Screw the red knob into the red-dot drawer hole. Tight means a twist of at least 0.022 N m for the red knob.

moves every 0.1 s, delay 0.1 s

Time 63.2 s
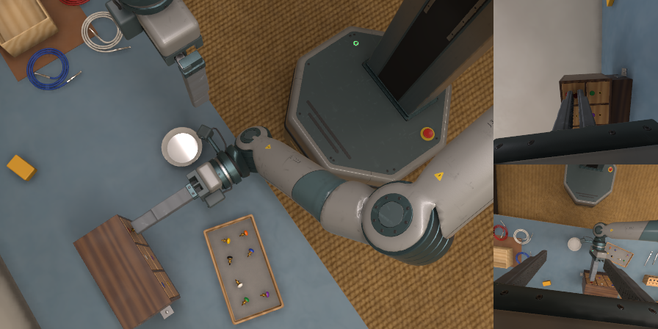C578 R475656319500600500556500417128e460594402 L449720266416500445495600507010e557665264

hold
hold
hold
L501499500501500501510
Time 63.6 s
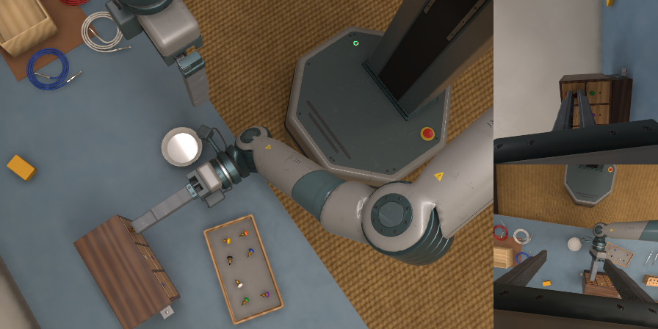C578 R475656319500600500556500417128e460594402 L449720266416500445495600507010e557665264

L501499500508500505500
L501499500515500510500
L501498500528500519500
L502499501539500527500
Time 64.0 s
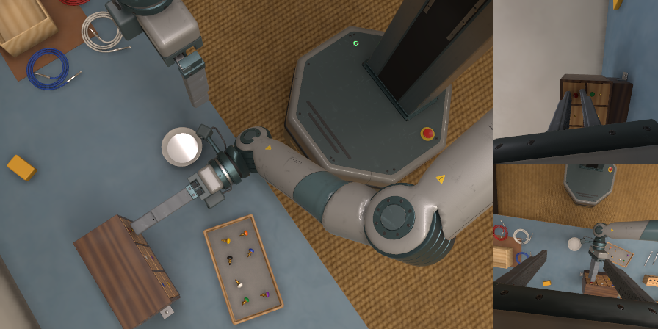C578 R475656319500600500556500417128e459594402 L449720266417500445481594529020e559667263

L502498501548500533500e518523501
L502499500553500537500
L501498500556500539500
L501499500557500540500e519527506
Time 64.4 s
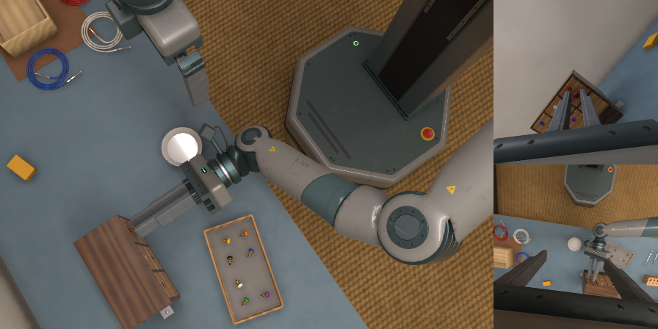C578 R475656319500600500556500417128e459594402 L449720266417500444450544575020e566676263

L501499500557500540500
L501499500557500540500
L501499501557500540500e516524510
L502499501557500540500
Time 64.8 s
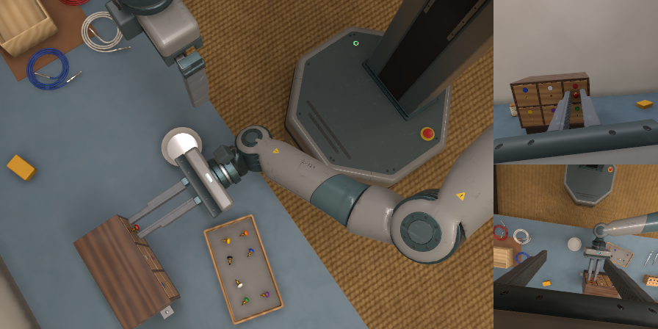C578 R475656319500600500556500417128e459594402 L449720266417501444446473580020e573685265

L501498501558500541500
L501499500558500541500e514522514
L501499500557500540500
L501499501557500540500
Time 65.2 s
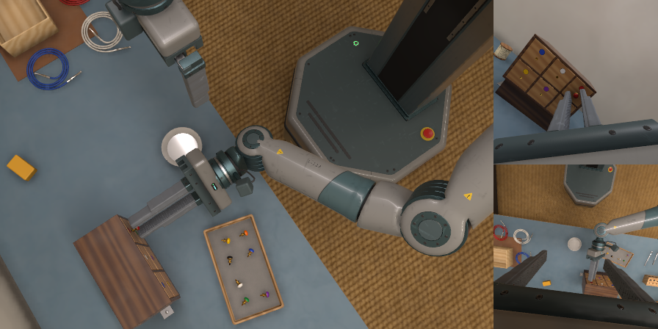C578 R475656319500600500556500417128e460594402 L449720266417500445480406529020e578692270

L501499501557500540500e512520517
L502499501558500540500
L502498500558500540500
L502499500558500540500e509517519
